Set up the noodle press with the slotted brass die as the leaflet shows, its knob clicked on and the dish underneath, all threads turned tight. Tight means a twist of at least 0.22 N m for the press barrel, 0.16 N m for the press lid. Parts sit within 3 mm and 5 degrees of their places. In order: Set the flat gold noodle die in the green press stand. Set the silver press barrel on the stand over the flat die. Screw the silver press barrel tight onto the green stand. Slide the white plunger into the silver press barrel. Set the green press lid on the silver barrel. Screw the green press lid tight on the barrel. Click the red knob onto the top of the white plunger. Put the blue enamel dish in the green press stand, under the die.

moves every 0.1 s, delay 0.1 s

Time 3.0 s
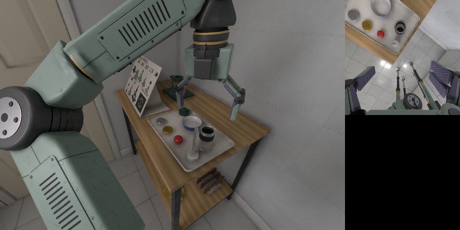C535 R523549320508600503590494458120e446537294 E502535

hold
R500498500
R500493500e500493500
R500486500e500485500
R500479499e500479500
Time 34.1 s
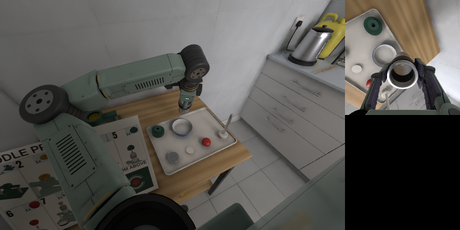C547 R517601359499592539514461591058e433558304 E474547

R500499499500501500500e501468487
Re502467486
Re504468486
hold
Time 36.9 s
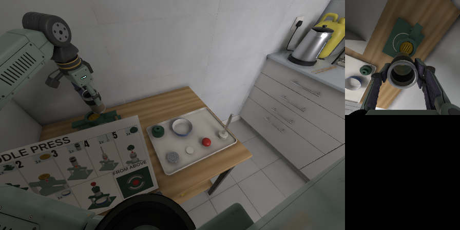C547 R418589350498600506414495551058e411551260 E474547

R490505499495495499500e502500507
R498501500e501499502
hold
hold
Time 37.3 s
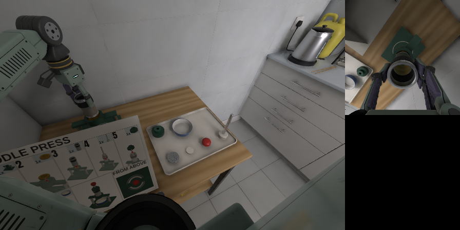C547 R414591350500600500411500545058e412551262 E474547

R500503500500497500500
R499506499500495500500
R499507499
R500505500
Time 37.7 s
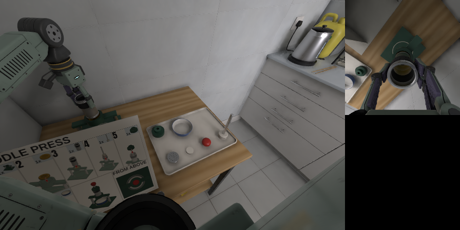C547 R414593349500600500409500541058e411552261 E474547

R501504500
R501503500500504501500
R500502500500525500500
R500502500500547500500
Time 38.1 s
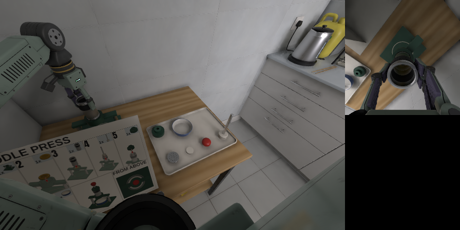C547 R414594350500600500412500547058e411553261 E474547

R500502500500558500500e498506499
R500502500501561500500e499501497
R500502500501562500500
R500501500500561500500
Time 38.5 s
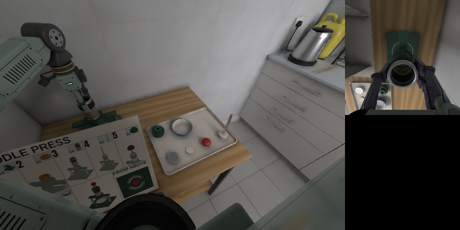C547 R414595350500600500476500597058e410554262 E474547

R500501500500561500500e500499498
R500501500500560500500e501495497
R500501500500561500500
R500501500500561500500e499503499
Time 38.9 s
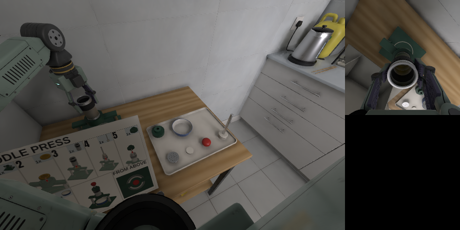C547 R414595350500600501561500579058e410555261 E474547

R500501500500561500500e500499499
R500501500500561500500
R500501500500560500500e499505501
R500501500500560500500e501497499
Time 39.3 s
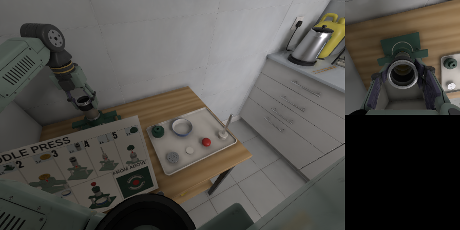C547 R414595350500600501600500502058e410556262 E474547

R500501500500561500500
R500501500500560500500
R500501500500560500500e501496499
R500501500500561500500
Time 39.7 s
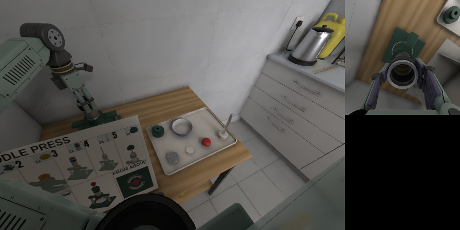C547 R414595350501600500563500423058e410555262 E474547

R500501500500560500500
R500500500500561500500e500500500
R500500500500561500500e501495499
R500500500500561500500
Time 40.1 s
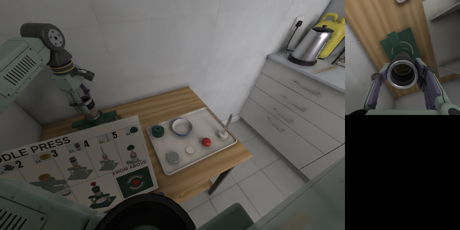C547 R414595350501600500480500402058e410554262 E474547

R500500500500561500500e499505500
R500500500500560500500e501496498
R500500500500560500500
R500500500501555500500
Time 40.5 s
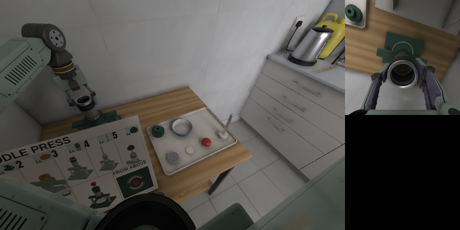C547 R414595350500600499410500455058e410555262 E474547

R500500500501535500500
R500500500500513500500
hold
hold
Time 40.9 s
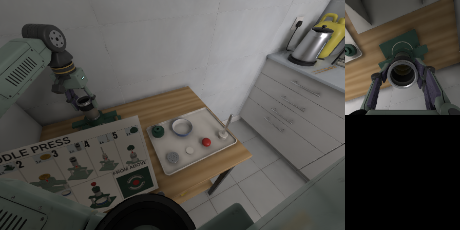C547 R414595350500600500400500496058e410557262 E474547

R500500500500497500511
R500500500501491500500
R500500500501472500500e501494497
R500500500500454500500
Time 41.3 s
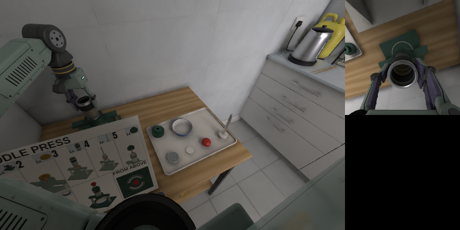C547 R414595350500600500401500486067e410556261 E474547

R500500500500445500500
R500500500500444500500
R500500500500443499500
R500500500500443499500e504487497
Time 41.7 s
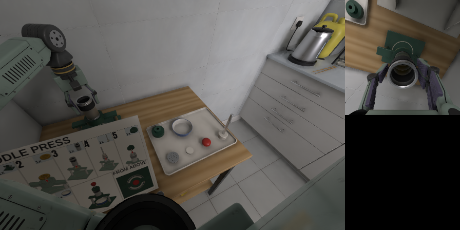C547 R414595350500600500442500419069e411551261 E474547

R500500500500444500500
R500500500500443500500
R500500500500443500500
R500499500500443500500e501497499
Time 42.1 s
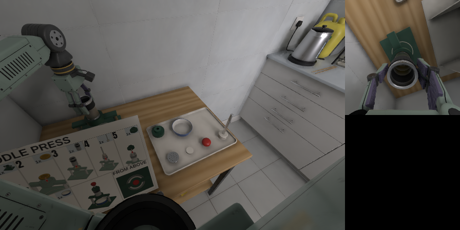C547 R414595350500600500521500402069e413545260 E474547

R499500500500443500500
R499500500500444500500e501498499
R500500500500442500500e499502500
R501500500500444500500
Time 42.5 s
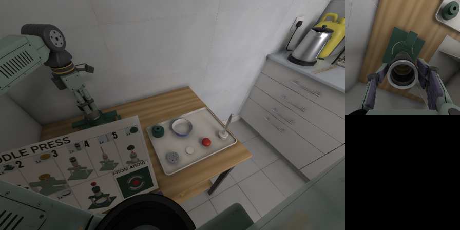C547 R414595350500600500587500450069e413545260 E474547

R500500500500443500500e500500500
R500500499500443500500e499502500
R500500500500444500500
R500500500500443500500e499502501
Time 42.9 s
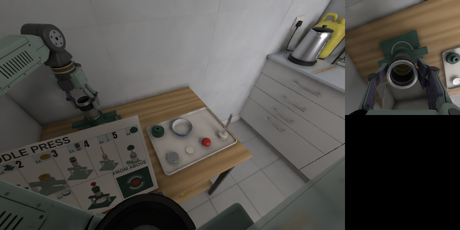C547 R414595350500600500595500533069e414544260 E474547

R500500500500444500500
R500501500500444500500e501498500
R500500500500443500500e500501500
R500499500500445500500
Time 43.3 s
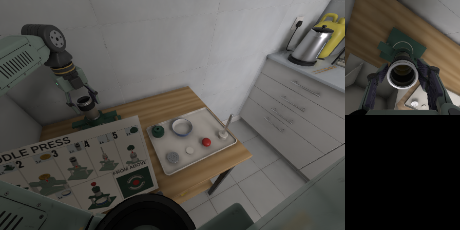C547 R414595350500600500539500592069e413545260 E474547

R499500500500444500500e499503501
R500499500500446500500
R501501500500467499500e499501500
R500500500
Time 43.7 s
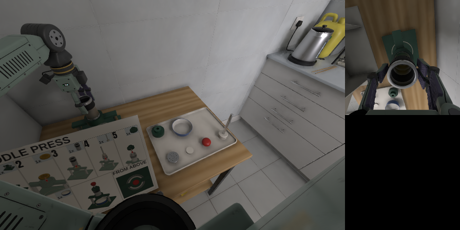C547 R414595350500600500463500593069e414545260 E474547

R500500500500498500500
hold
hold
R500500500500504500482
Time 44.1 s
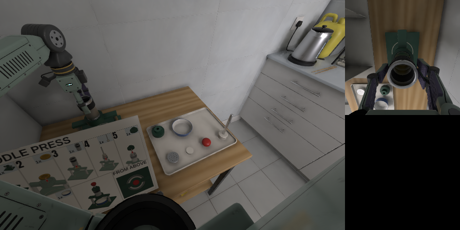C547 R414595350500600500459500591069e413545260 E474547

R500500500500510500500
R500500500500529500500
R500500500500548500500
R500501500500558500500
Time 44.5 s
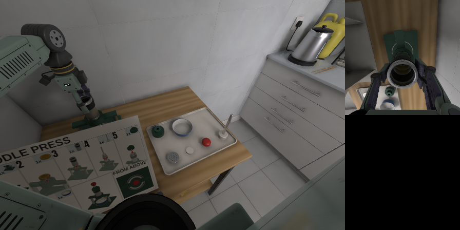C547 R414595350500600500487500599058e412548260 E474547

R500501500500561500500
R500501500500561500500
R500501500500561500490
R500501500500561500500
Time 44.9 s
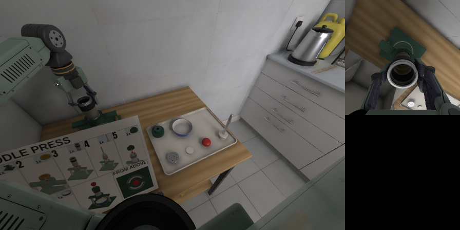C547 R414595350500600500570500572058e411553261 E474547

R500501500500561500500
R500501500500561500500e500501500
R500501500500560500500
R500501500500560500500
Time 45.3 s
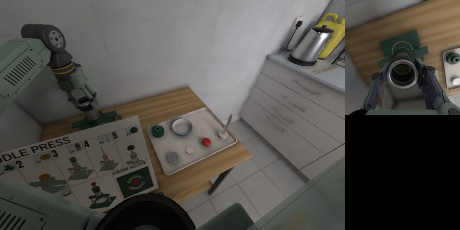C547 R414595350500600500600500491058e410555261 E474547

R500501500500562500500e500500500
R500501500500561500500e501495499
R500501500500561500500
R500501500500561500500
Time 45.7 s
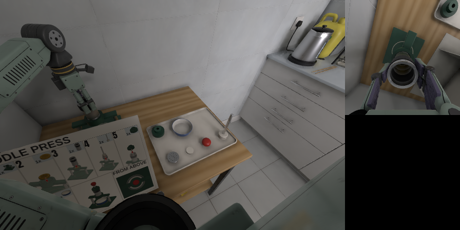C547 R414596350500600500555500417058e410555262 E474547

R501501500500561500500e501497499
R500501500500560500500
R500501500500560500500
R500501500500561500500e500499499
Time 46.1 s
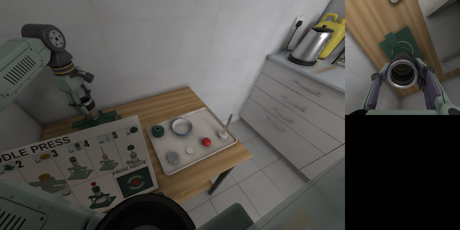C547 R414595350500600500468500405058e410556262 E474547

R500501500500559500500e501494497
R500501500500560500500
R500501500500558500500
R500501500500537500500
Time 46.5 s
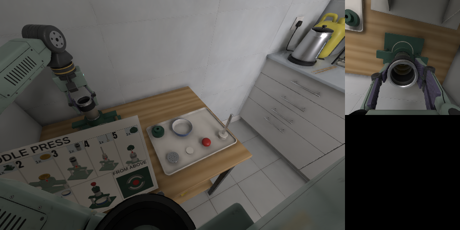C547 R414596350500600500407500464058e410556262 E474547

hold
hold
hold
R500500500500497500511
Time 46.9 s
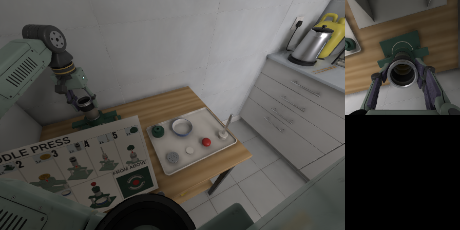C547 R414596350500600500401500485058e410557262 E474547

R500500500500490500500
R500500500500471500500
R500500500500451500500
R500500500500441500500
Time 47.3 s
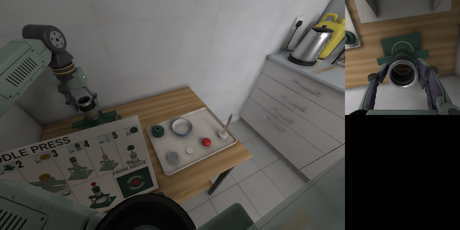C547 R414596350500600500410500457069e410555262 E474547

R500500500500439500500
R500500500500439500500
R500500499500439500500
R500500500501440500500
